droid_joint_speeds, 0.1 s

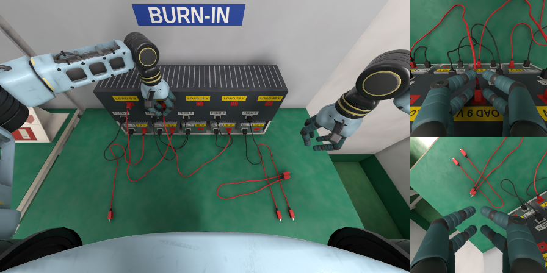R joints 93 85 -88 128 93 -94 -10, 365 -323 260, 0 -1 -100, 60 80 0, 7, tips 19 -13 129, 19 11 129, -19 11 129, -19 -11 129. L joints 94 37 -97 89 92 -84 -39, 525 156 222, 3 -1 -100, 2 100 -1, 8, tips 18 13 130, 19 -10 129, -19 -15 131, -19 14 130. Torso joints 764. Base. Head 0 57. Camera 124 -1 651, 55 0 -84, 0 -100 0

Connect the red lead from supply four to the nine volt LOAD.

[-0.53, -0.06, -0.33, 0.24, -0.64, 0.57, 1.06, 0.96, 0.000, -0.099, 0.031, 0.000, 0.145, 0.057, 0.000, 0.138, 0.057, 0.000, -0.137, 0.057, 0.00, 0.00, 0.00, 0.01, 0.00, 0.00, 0.01, 0.73, -0.004, -0.035, -0.007, 0.000, -0.031, -0.005, 0.000, 0.000, 0.000, 0.000, 0.000, 0.000, 0.000, 0.000, 0.000, 0.00, 0.00, 0.00]
